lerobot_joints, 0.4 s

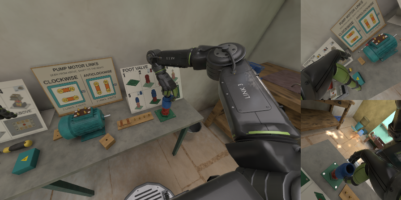R joints 110 25 -123 64 -57 115 10, 487 -259 165, 0 -1 -100, -93 -38 1, 52, tips 15 13 125, 24 79 125, 7 80 126, -10 41 61, -21 40 56. L joints 4 100 18 121 89 -72 36, 407 372 259, 0 0 -100, -100 0 0, 96, tips 15 12 123, 21 -106 124, 4 -106 125, -13 -107 122, -28 -104 102. Torso joints 364. Base. Head -18 43. Camera 102 -24 539, 70 -23 -68, -31 -95 0
{"right_j1.pos": 110.3, "right_j2.pos": 24.9, "right_j3.pos": -123.1, "right_j4.pos": 64.2, "right_j5.pos": -57.0, "right_j6.pos": 114.6, "right_j7.pos": 9.5, "right_grip.pos": 54, "right_thumb_x.pos": 15.0, "right_thumb_y.pos": 12.9, "right_thumb_z.pos": 124.7, "right_index_x.pos": 24.1, "right_index_y.pos": 79.5, "right_index_z.pos": 125.4, "right_middle_x.pos": 6.5, "right_middle_y.pos": 80.2, "right_middle_z.pos": 125.7, "right_ring_x.pos": -9.9, "right_ring_y.pos": 41.2, "right_ring_z.pos": 61.1, "right_little_x.pos": -21.4, "right_little_y.pos": 39.6, "right_little_z.pos": 55.9, "left_j1.pos": 3.6, "left_j2.pos": 100.3, "left_j3.pos": 17.7, "left_j4.pos": 120.8, "left_j5.pos": 89.3, "left_j6.pos": -71.8, "left_j7.pos": 35.5, "left_grip.pos": 100, "left_thumb_x.pos": 15.0, "left_thumb_y.pos": 12.0, "left_thumb_z.pos": 123.1, "left_index_x.pos": 21.1, "left_index_y.pos": -105.6, "left_index_z.pos": 124.2, "left_middle_x.pos": 4.0, "left_middle_y.pos": -106.2, "left_middle_z.pos": 125.3, "left_ring_x.pos": -12.6, "left_ring_y.pos": -106.9, "left_ring_z.pos": 121.5, "left_little_x.pos": -28.1, "left_little_y.pos": -104.4, "left_little_z.pos": 102.2, "t1.pos": 364.0, "forward.pos": 0.0, "left.pos": 0.0, "turn_left.pos": 0.0, "pan.pos": -18.2, "tilt.pos": 42.6}

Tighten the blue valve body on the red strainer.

{"right_j1.pos": 115.7, "right_j2.pos": 27.9, "right_j3.pos": -122.8, "right_j4.pos": 86.1, "right_j5.pos": -79.5, "right_j6.pos": 108.0, "right_j7.pos": -22.7, "right_grip.pos": 54, "right_thumb_x.pos": 15.1, "right_thumb_y.pos": 13.8, "right_thumb_z.pos": 124.7, "right_index_x.pos": 24.1, "right_index_y.pos": 79.8, "right_index_z.pos": 125.4, "right_middle_x.pos": 6.5, "right_middle_y.pos": 80.5, "right_middle_z.pos": 125.7, "right_ring_x.pos": -9.9, "right_ring_y.pos": 41.3, "right_ring_z.pos": 63.9, "right_little_x.pos": -21.3, "right_little_y.pos": 39.4, "right_little_z.pos": 59.1, "left_j1.pos": 3.6, "left_j2.pos": 100.4, "left_j3.pos": 17.7, "left_j4.pos": 120.8, "left_j5.pos": 89.3, "left_j6.pos": -71.8, "left_j7.pos": 35.6, "left_grip.pos": 100, "left_thumb_x.pos": 15.0, "left_thumb_y.pos": 12.0, "left_thumb_z.pos": 123.1, "left_index_x.pos": 21.1, "left_index_y.pos": -105.6, "left_index_z.pos": 124.2, "left_middle_x.pos": 4.0, "left_middle_y.pos": -106.2, "left_middle_z.pos": 125.3, "left_ring_x.pos": -12.6, "left_ring_y.pos": -106.9, "left_ring_z.pos": 121.5, "left_little_x.pos": -28.1, "left_little_y.pos": -104.4, "left_little_z.pos": 102.2, "t1.pos": 364.0, "forward.pos": 0.0, "left.pos": 0.0, "turn_left.pos": 0.0, "pan.pos": -18.1, "tilt.pos": 42.6}
